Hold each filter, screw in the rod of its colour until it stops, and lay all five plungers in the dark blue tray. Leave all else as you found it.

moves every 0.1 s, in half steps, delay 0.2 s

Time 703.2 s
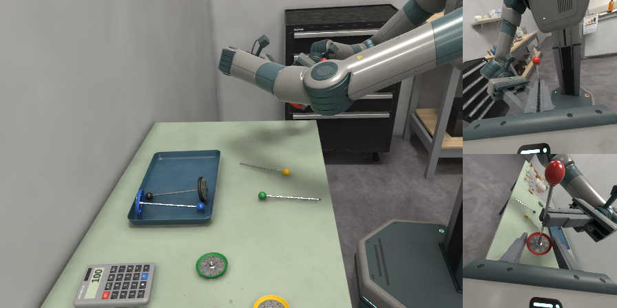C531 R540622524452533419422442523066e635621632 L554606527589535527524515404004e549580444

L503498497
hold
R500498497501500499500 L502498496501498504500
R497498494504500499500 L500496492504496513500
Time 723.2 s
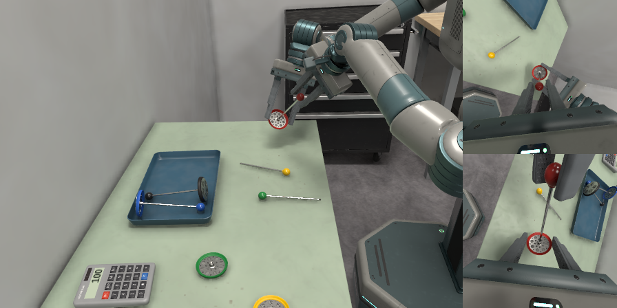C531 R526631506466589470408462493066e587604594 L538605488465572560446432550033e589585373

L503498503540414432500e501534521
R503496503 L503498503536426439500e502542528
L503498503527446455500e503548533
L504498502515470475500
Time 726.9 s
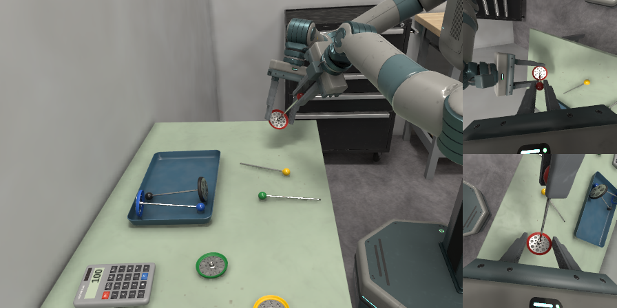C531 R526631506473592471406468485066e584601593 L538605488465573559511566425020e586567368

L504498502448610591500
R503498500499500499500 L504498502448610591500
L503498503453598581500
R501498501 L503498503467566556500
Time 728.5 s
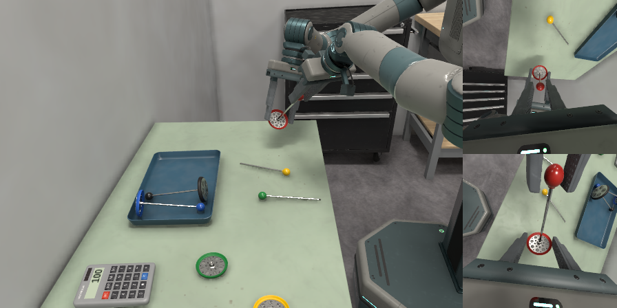C531 R526631506475592471406470484066e584600592 L538605488465572560412496453033e586560367

R504496502500500503500 L503498503552390409500
L503498503553390411500
R503498503500502503500 L503498503553390411500
R501498501499502501500 L504498502553390411500
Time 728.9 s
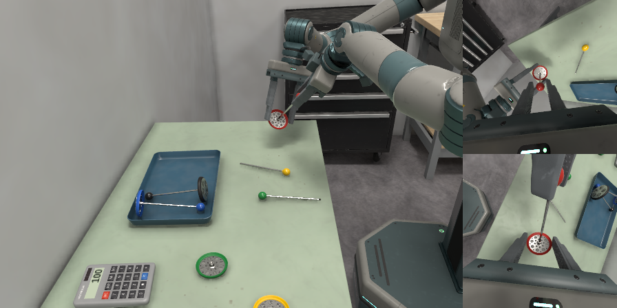C531 R526631506475592471406470484066e584600592 L538605488465573559466549420033e586564367

L503498500553390411500e503524506
R501498501499502501500 L501498501553390411500
L501498501553390411500
R501496501499502501500 L503500503555390409500
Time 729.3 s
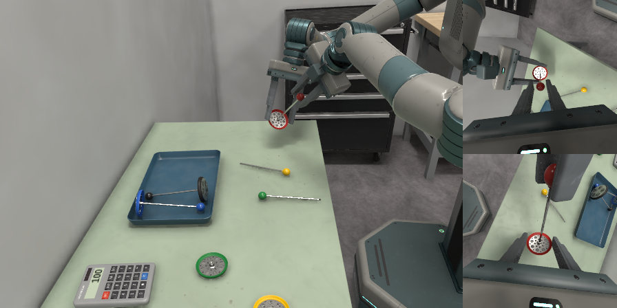C531 R526631506474592471406468484066e584601593 L538605488465573559546568443033e587569368

R501496501499502501500 L503498503555390409500
L503498503553390411500e503528509
R504498502499502501500 L504498502552390409500
L504498502552390409500
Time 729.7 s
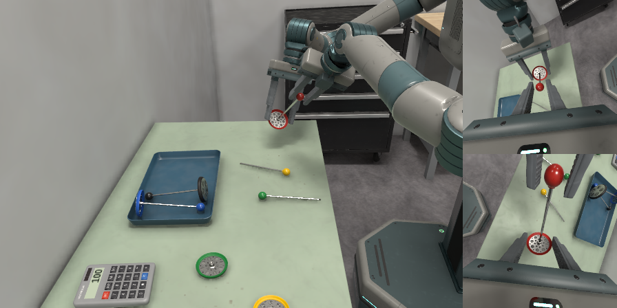C531 R526631506473592471406468486066e584601593 L538605488465572560592537509033e587574369

R504498502500502503500 L503498503553390411500
R501498501500502503500 L501498501553390411500
L501498501553390411500e504534513
R501498501499502501500 L501498501553390411500
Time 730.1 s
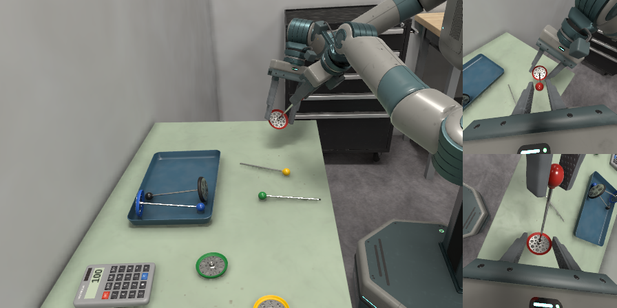C531 R526631506472591470407467487066e585601593 L538605488465573559571479567033e588578371

L503498503553390411500
R501496501499502501500 L503498503552390409500
R501496501499502501500 L504498502552390409500
L501498501552390409500
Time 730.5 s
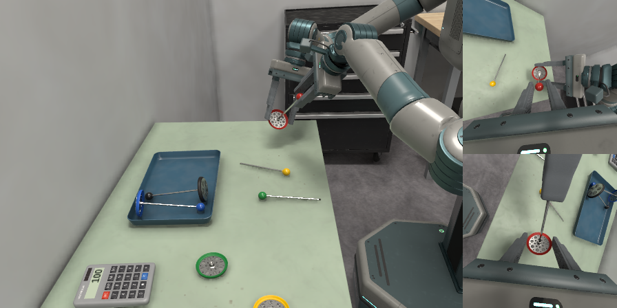C531 R526631506471591471407466488066e585602593 L538605488465572560497435576033e589585373

R503498500499502501500 L501498501553390411500e506544524
L501498501553390411500
L504498502552392412500
L504498502540416432500e505552537
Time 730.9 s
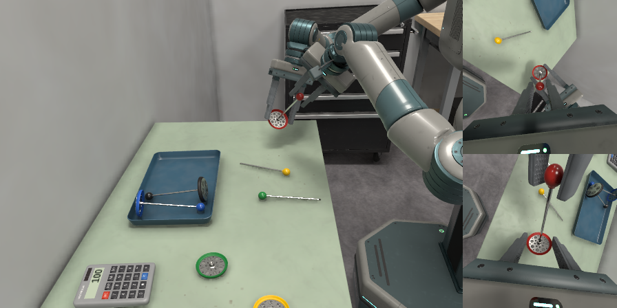C531 R526631506470591470407465489066e585602593 L538605488465572560426440529033e590592377

L504498502522450460500
L501498501
L501498501502496496500
hold
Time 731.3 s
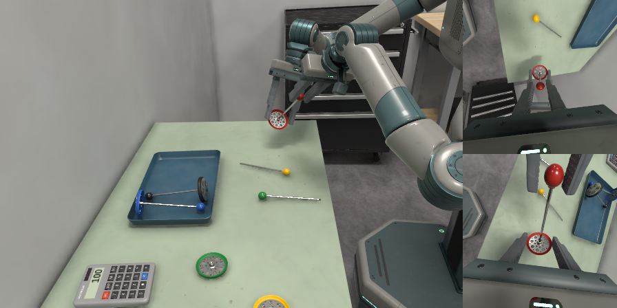C531 R526631505469590470407465489066e585602593 L538605488465572560407476473033e591600382

hold
L503498503500500500467
hold
hold
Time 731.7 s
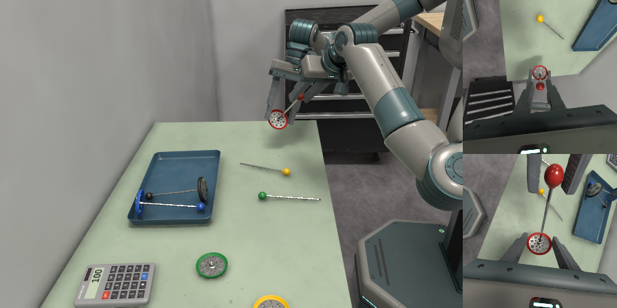C531 R526631505469590470407465489066e585602593 L538605488465572560407479471033e591601382

hold
L504498502494510508500
L504498502479542536500
L503498503463576563500
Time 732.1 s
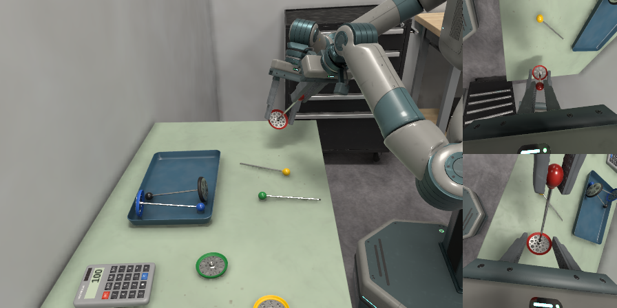C531 R526631505469590470407465489066e585602593 L538605488465572560407479471020e591601382

R503496503501498499500 L501498501451600582500
L501498501447608589500
L501498501448610591500
R503498500501498499500 L503498500448610591500e495452474
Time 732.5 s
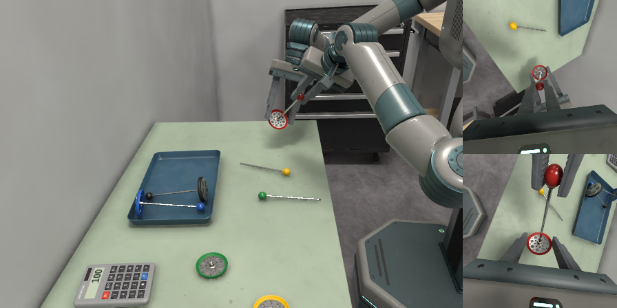C531 R526631506470591470407465489066e585602594 L538605488465572560418446518020e590596379

L503498500448610591500
R503498500501496499500 L501498501447610592500
L503498503447610592500
R504498502500496497500 L503496503448610591500e492458486
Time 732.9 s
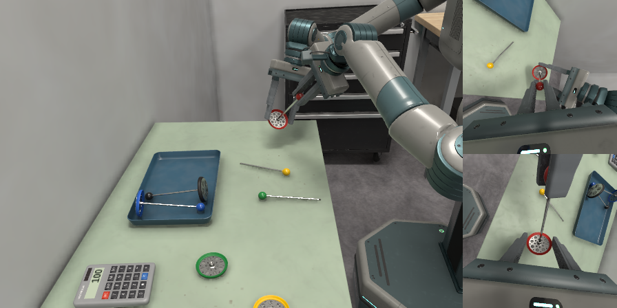C531 R526631505471591471407466488066e585602593 L538605488465572560483433572020e590588375

L503496503448610591500
R504496502503498497500 L503496503448610591500
R501498501503498497500 L503498503448610591500
R501498501 L503498503448610591500
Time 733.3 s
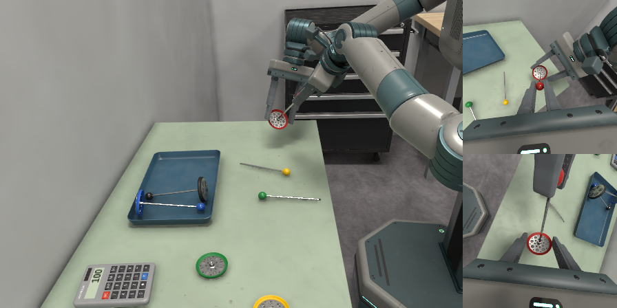C531 R526631505473592470406468486066e584601593 L538605488465573559560469573020e588581372

R501498501501496499500 L503498503448610591500
L503498503447610589500
R503496503501498499500 L503498503447610589500e493464490
R504496502500498497500 L504498502447610589500
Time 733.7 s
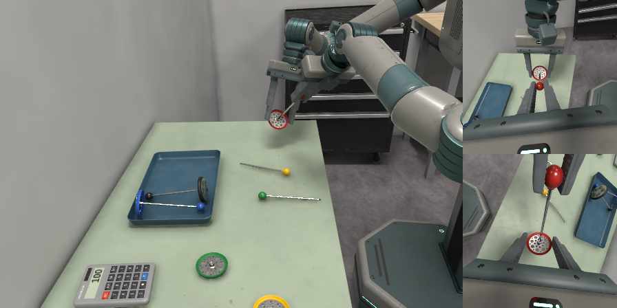C531 R526631505475592471406469484066e584600593 L538605488465572559594528521020e588576370

L503498500447610589500
R503496500500498497500 L503498500445610591500
L501498501447610592500
R501498501502498496500 L503498503447610592500
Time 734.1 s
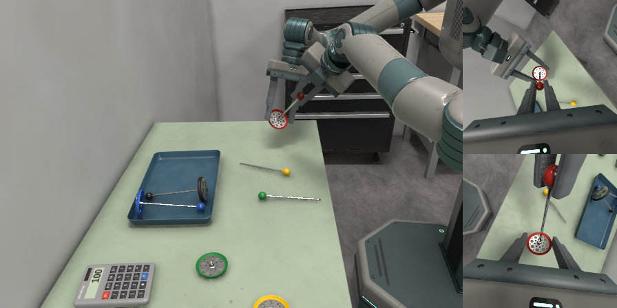C531 R526631505476593471406470482066e583600592 L538605488465573560559566453020e587570368

L503498503448610591500
L503498503448610591500
R503498500500500497500 L504498502448610591500
L504496502448610591500e497474497
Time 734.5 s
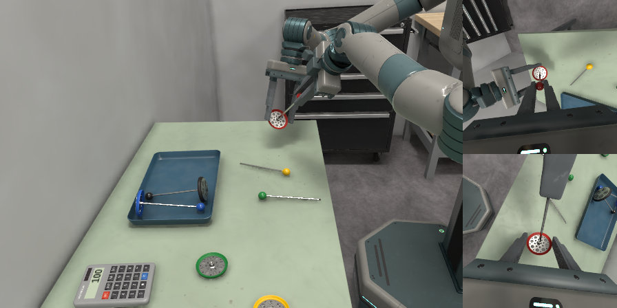C531 R526631506477593472406471480066e583599592 L538605488465573559480556420020e586566368

L504496502448610591500
L503496503451600582500
R503498503 L503498503467568556500
hold
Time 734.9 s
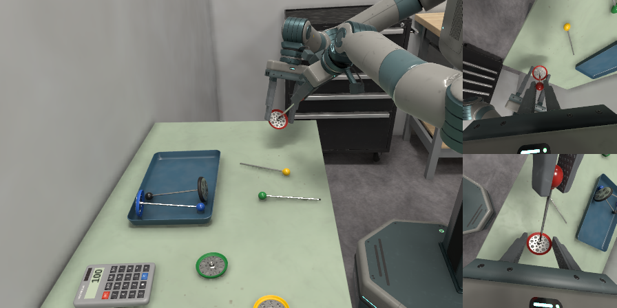C531 R526631505478593472406472480066e582598592 L538605488465572559417505445020e586562367

hold
L504498502
hold
L504498502500500500513
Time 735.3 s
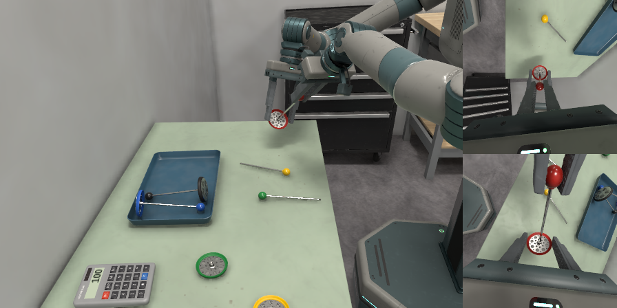C531 R526631505478593472406472480066e582598592 L538605488465572559408484465020e585561367

hold
hold
hold
hold
L501498501512474480500
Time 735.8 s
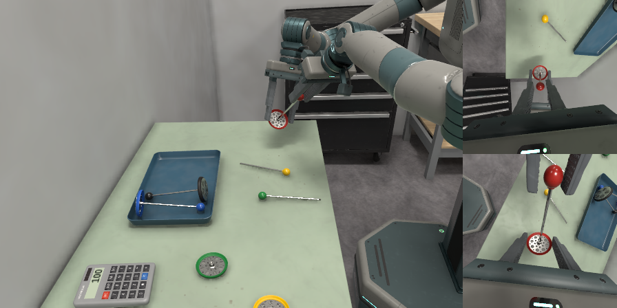C531 R526631506478593472406472480066e582598592 L538605488465572559408484465033e586561367

L501498501528440451500
L503498503544410425500e501516501
L503496503550396414500
R501496501 L503498503553392411500
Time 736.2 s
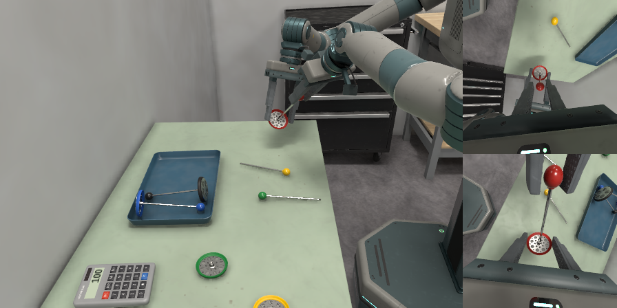C531 R526631506478593472406472480066e582598592 L538605488465572559415502447033e586562367

L503496503553390411500
R501496501499500501500 L504498502553390411500
R503498500499502501500 L503498503553390408500
L501498501553390408500e501524507
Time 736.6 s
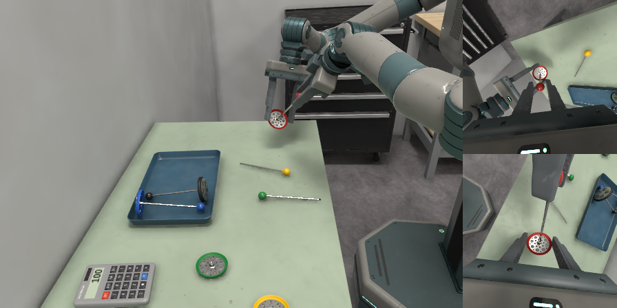C531 R526631506478593472406472480066e582598592 L538605488465572559476554420033e586565367

R501498501499502501500 L501498501553390408500
L501498501553390411500
R503498503499502501500 L504500502553390411500
L503498503553390411500
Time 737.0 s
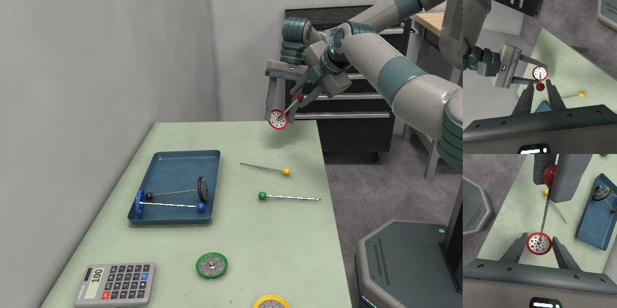C531 R526631505477593472406471481066e583599592 L538605488466573560555567450033e587569368

R504498502500502503500 L503498503552390409500e501526507
L503498503552390409500
R501496501499502501500 L501498501552390409500
R501496501499502501500 L504498502553388411500
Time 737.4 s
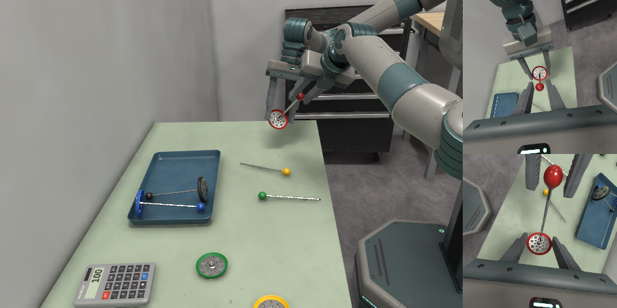C531 R526631505476593471406470482066e583599592 L538605488465572560594530518033e588574369

L503498500553388411500
R503498500499502501500 L504498502553390411500
L503498503553390411500
R501498501499502501500 L503498503552390409500e501538518
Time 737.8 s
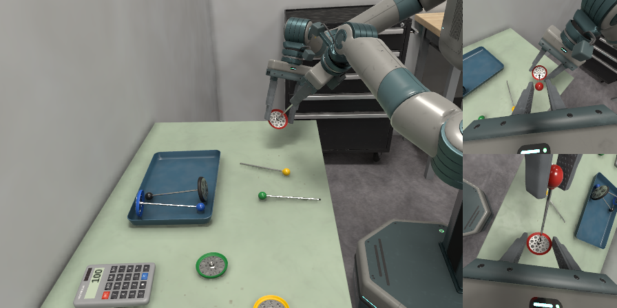C531 R526631505475593471406470483066e583600592 L538605488465572559563471572033e588580371

L501498501552390409500
R503496503500502503500 L501498501553390411500
L501498501553390411500
L503498503553390411500e505544526
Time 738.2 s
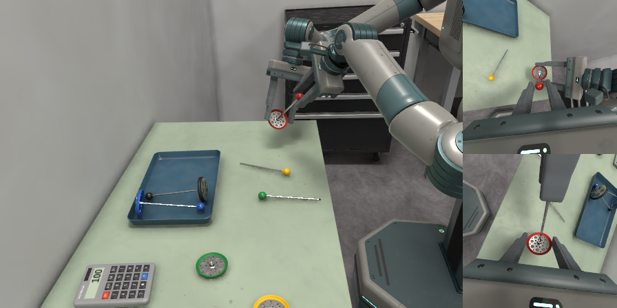C531 R526631505474592471406469484066e584600592 L538605488465572560486433573033e589586374

R501498501499502501500e504508496 L503498503552390409500
L501498501549396415500
L501498501544404422500
L503498503540418432500e505556540
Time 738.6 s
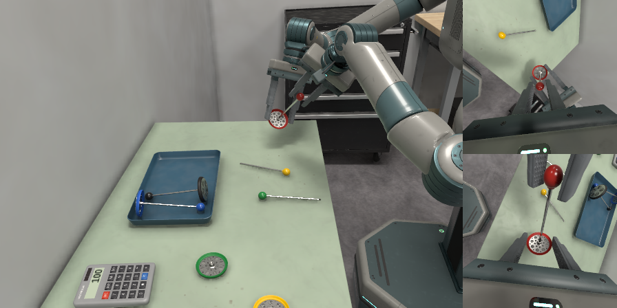C531 R526631505473592471406468485066e584600593 L538605488465572560420444520033e590593377

L504498502528444454500
L504498502513470476500e504532524
hold
hold
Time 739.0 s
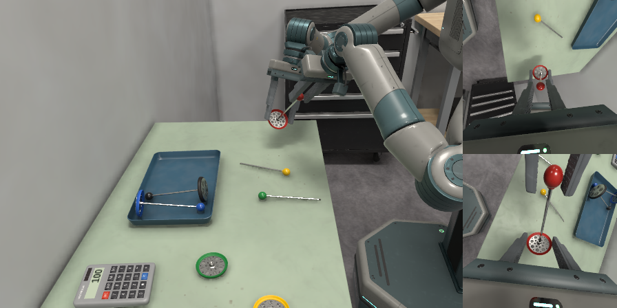C531 R526631505473592471406468486066e584601592 L538605488465572560407478472033e591602383

L501500501500500500500
hold
L501498501
L503498503500500500467
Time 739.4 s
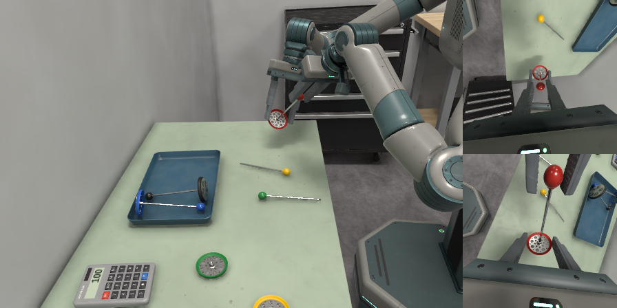C531 R526631505473592471406468486066e584601592 L538605488465572559407480470033e592603384

hold
L504498502
hold
L504498502490520515500
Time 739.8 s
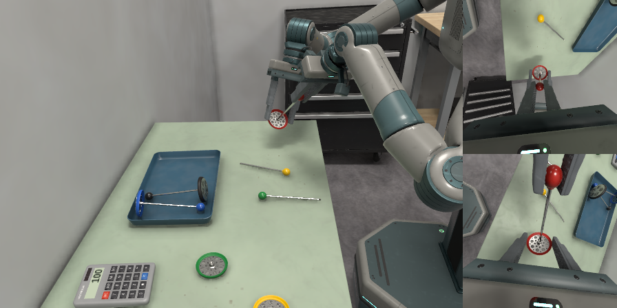C531 R526631505473592471406468486066e584601592 L538605488465572560407480470020e592603384

R501498501500500500500 L503498503473554545500
R501498501500498500500 L503498503459586570500
R504498502501498499500 L504498502450604584500
R504496502 L503496500447608589500
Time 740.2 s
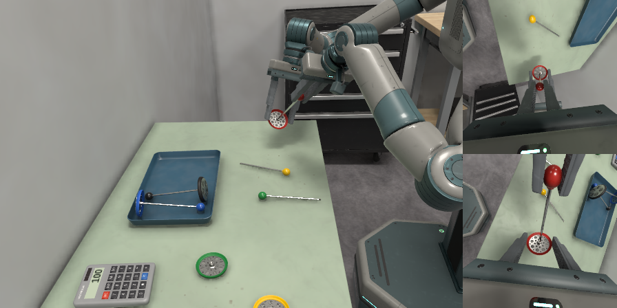C531 R526631505473592471406468485066e584601592 L538605488465572559407465488020e591602383

R504496502501498499500 L503496500447610589500
R501496501501498499500 L501498501447610592500
R501498501501496499500 L501498501448610591500e492452477
R503498500501496499500 L501498501448610591500
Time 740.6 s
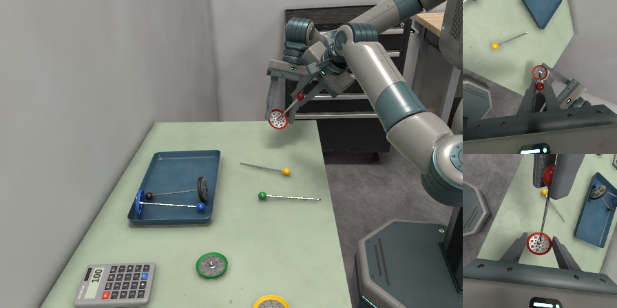C531 R526631505474592471406469484066e584601592 L538605488465573559449432553020e590594378

L504496502448610591500
R504496502500498497500 L503496503448610591500
R504498502 L503496503448610591500
R503498500501498499500 L503496503448610591500e495460483
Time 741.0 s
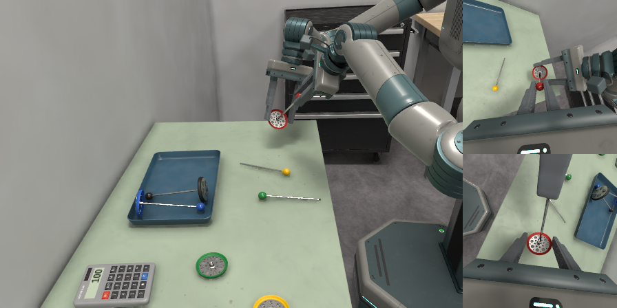C531 R526631505476593471406470483066e583600592 L538606488465573559528448581020e589586374

R503498500501498499500 L503498503448610591500
R503498500501496499500 L504498502448612591500
L504498502448612591500
R504498502501498499500 L503498503447612589500
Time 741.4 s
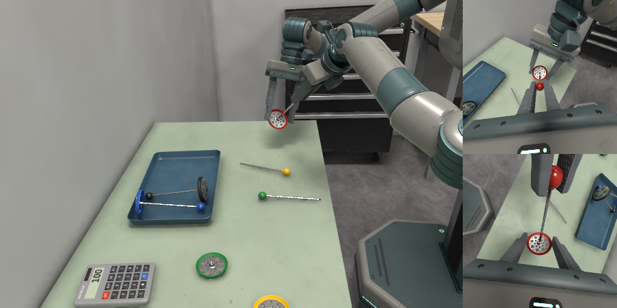C531 R526631505477593472406471481066e583600591 L538605488465573559587502550020e588580371

R503498503501498499500 L503498503447610589500
L503498503447610589500
R501498501501498499500 L503498503447610589500e493466493
R503498500501498499500 L503496500445610591500
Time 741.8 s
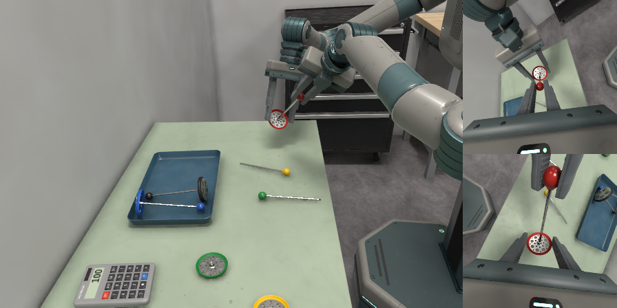C531 R526631505479594472406472480066e582599591 L538605488465572559582555482020e587575370

L503496500447610592500
R504498502500498497500 L504498502447610592500
R503498503502498496500 L503498503448610591500
L503496503447610592500
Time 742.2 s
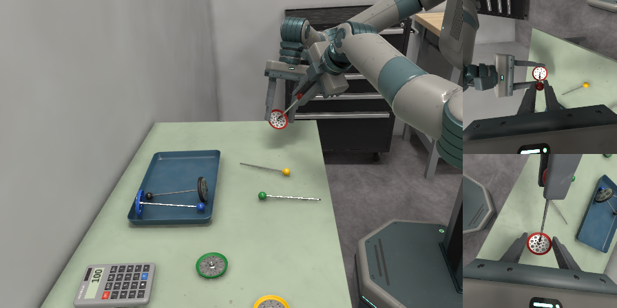C531 R526631505479594472406473478066e582598591 L538605488465573559517567428020e587569368

R503498503503496497500 L501498501445612591500
L501498501445612593500
L503498503445612591500
L504498502454592577500
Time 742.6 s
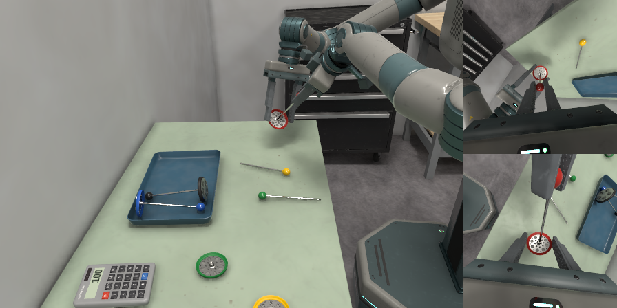C531 R526631505481594472406474478066e582598591 L538605488465572559440531427021e586565368

L504496502472558549500
hold
hold
L503498500499502501500
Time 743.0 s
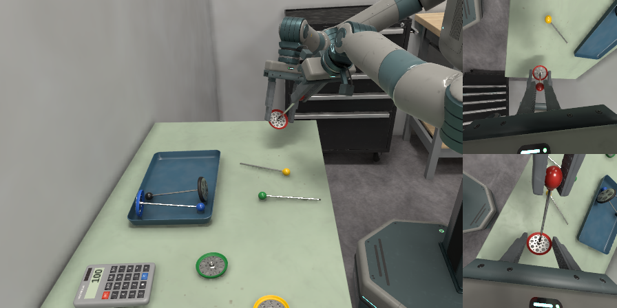C531 R526631505481594473406475477066e582598590 L538605488465572559408486462020e586562367

hold
hold
L503496500499500501522
hold
hold
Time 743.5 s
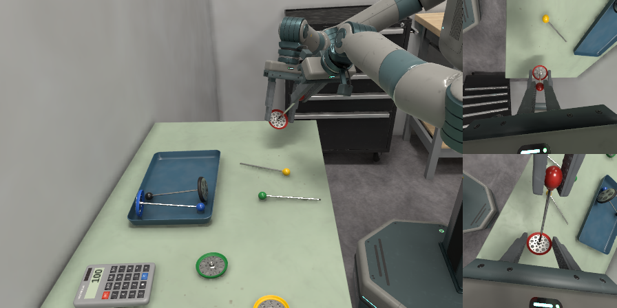C531 R526631505481594473406475477066e581597590 L538605488465572560408485464021e586562367

L503498503
L503498503501500499500
L501498504506490492500
L501496504512474480500e494500506
L501496504522450462500
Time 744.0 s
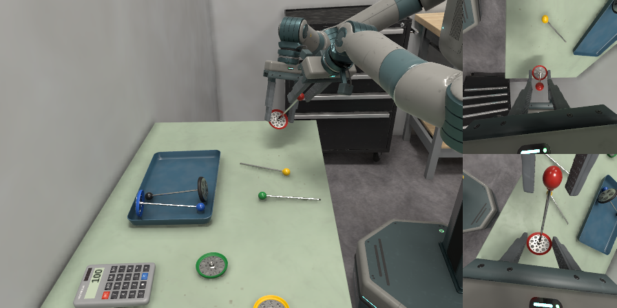C531 R526631505482595473406475476066e581597590 L538605488465572559408485464042e586562367

L503496503533428444500
L503498503543410432500
L501498501547402425500
R503496500499500501500 L503498503549402421500
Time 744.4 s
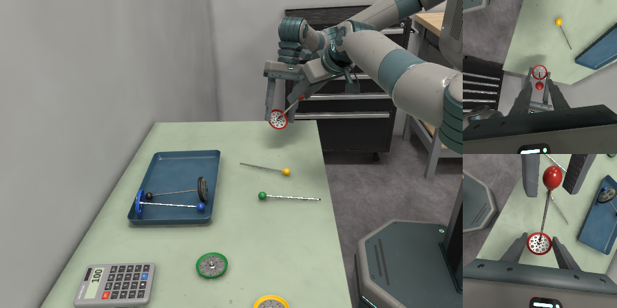C531 R526631505482595473406475476066e581597590 L537605488464572559418506443042e585563368

R503496500496500501500 L506498503544406419500
R507490499491502505500 L510498510533426422500
R511484497486504508500 L515496519519450424500
R519476493480504514500 L519496526508482427500
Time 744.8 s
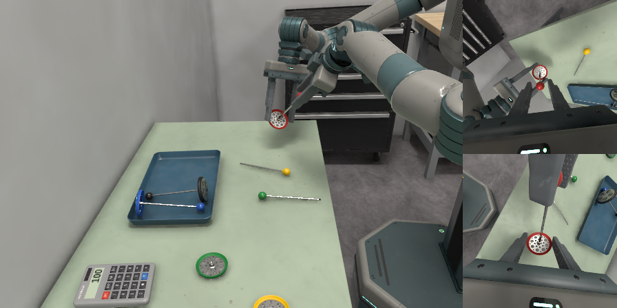C531 R526631505481594472406475476066e582598591 L537605488464573558473552419042e585567369

R523472492476506515500 L523494533502504429500
R524468491471506516500 L526494533502518432500e441496556
R526466489468506516500 L526494533505522432500
R526466489468506516500 L523492530506522434500
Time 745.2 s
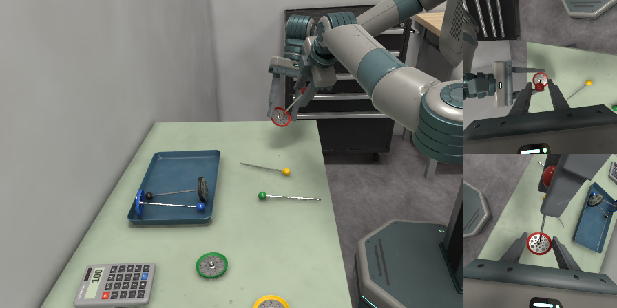C531 R528628504475590464408467482066e585602595 L540605491486580558515560421042e579568375

R526466489468508516500 L522494526509522434500
R524468491470508515500 L519494523512520437500
R521468491470508515500 L516498520516516441500
R519474493476506512500e544540511 L512498516514512454500
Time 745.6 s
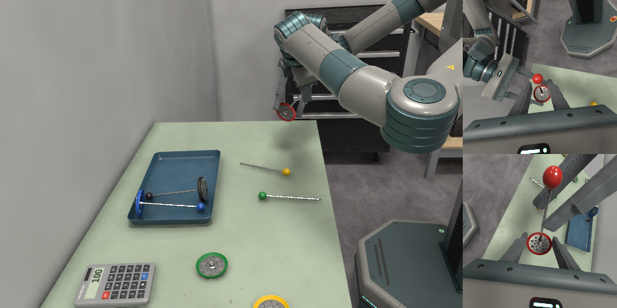C531 R532622502465579450411456492066e593609601 L543604496525576560527554420042e570570385

R514480495483504508500e534532504 L508498512511508468500
R510488496491502505500e520518501 L506498506505504482500
L504498504502502493460
R503498500499500501500 L503500503499500499460
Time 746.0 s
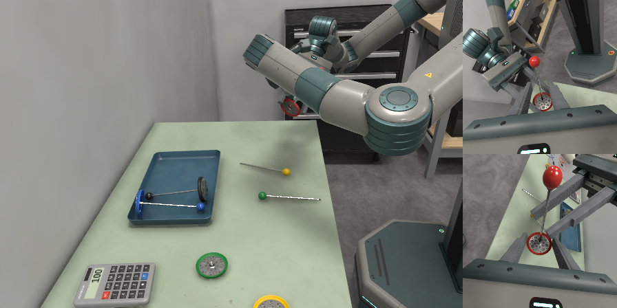C531 R535618501457568441414449503066e600616603 L545604499550560562537551422042e566576393

L503498503500500500466
hold
hold
hold
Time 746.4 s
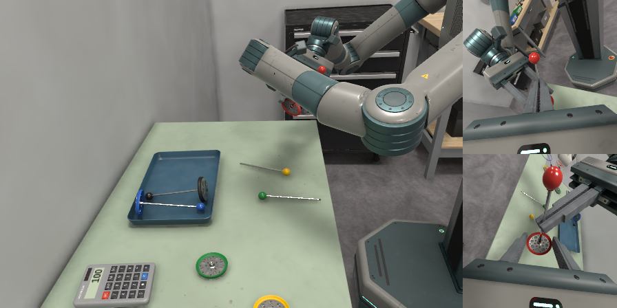C531 R535618500457567440415448504066e602617603 L545604499553558562538550422004e565577394

R504498502500500500539
hold
hold
R501498501
